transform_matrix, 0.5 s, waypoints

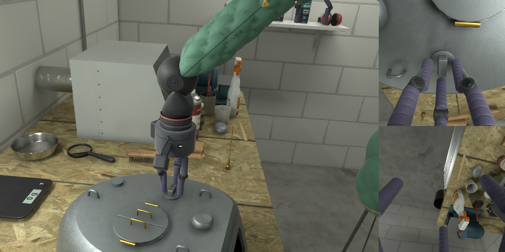R 495 7 468, 0 0 -100, 0 100 0, 102. L 366 655 170, 0 0 -100, 46 89 0, 30. Camera -78 1029 587, 66 -61 -42, -66 -75 6
right matrix: -1.000 0.000 -0.002 0.495 0.000 1.000 -0.002 0.007 0.002 -0.002 -1.000 0.468; gripper: 0.102
left matrix: -0.890 0.456 -0.004 0.366 0.456 0.890 0.000 0.655 0.004 -0.002 -1.000 0.170; gripper: 0.030

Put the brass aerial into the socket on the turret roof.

right matrix: -1.000 0.001 -0.001 0.495 0.001 1.000 -0.001 0.007 0.001 -0.001 -1.000 0.468
left matrix: -0.945 0.327 -0.004 0.390 0.327 0.945 0.002 0.585 0.004 0.001 -1.000 0.216
